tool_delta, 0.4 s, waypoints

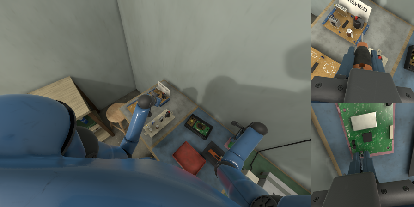R 578 785 211, 0 100 0, -76 0 -65, 8. L 19 595 441, 32 73 60, 89 0 -46, 33. Base. Camera 1622, 0 83 56, 100 0 0

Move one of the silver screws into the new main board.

R500500505500500500498 L500500500500499500490 B500500500
